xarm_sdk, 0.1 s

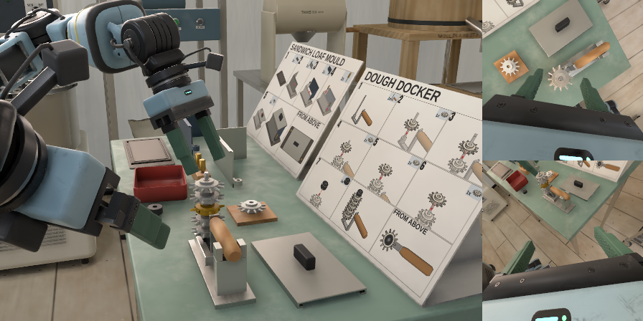R 466 -85 235, 26 71 -65, 92 -38 -4, 110. L 538 287 163, 39 -22 -89, -49 -87 0, 70. Camera 589 -498 434, 1 94 -33, 100 -1 -1
right.set_servo_cartesian([466.5, -84.5, 235.3, -176.1, -49.1, 64.7])
right.set_gripper_position(850)
left.set_servo_cartesian([537.7, 286.6, 163.1, 179.9, -26.9, -29.3])
left.set_gripper_position(539)

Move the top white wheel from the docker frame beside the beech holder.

right.set_servo_cartesian([466.5, -84.6, 235.2, -176.1, -49.1, 64.7])
left.set_servo_cartesian([537.7, 286.6, 158.1, 179.9, -26.8, -29.3])
